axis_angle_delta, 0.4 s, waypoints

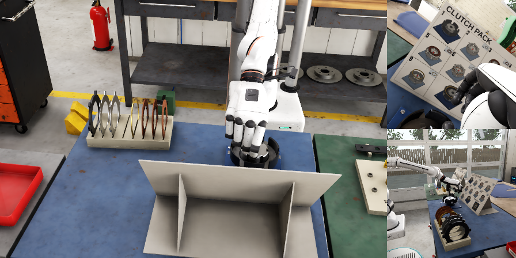R 664 -86 103, 22 -2 -97, 97 -13 22, 20, tips 24 37 155, 24 96 156, 9 62 105, -14 57 94, -30 56 85. Base. Camera 1537 -221 850, -79 -3 -61, -4 100 1

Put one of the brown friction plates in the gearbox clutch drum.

position: 0.0 0.0 3.7; rotation: 0.22 0.96 0.16 0.1; gripper: 2.0; thumb: 0.0 0.0 0.0; index: 0.0 0.0 0.0; middle: 0.0 0.0 0.0; ring: 0.0 0.0 0.0; little: 0.0 0.0 0.0
base: 0.0 0.0 0.0
